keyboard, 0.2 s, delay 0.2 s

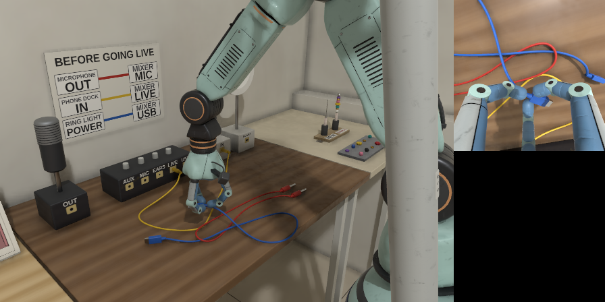R -53 448 743, 0 100 -1, -100 0 -3, 14, tips 0 -13 130, 15 6 132, -15 6 132. Base. Camera 493, 0 38 93, 100 0 0

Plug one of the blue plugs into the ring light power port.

> d25 w49 e5 x14 thumb 0 1 0
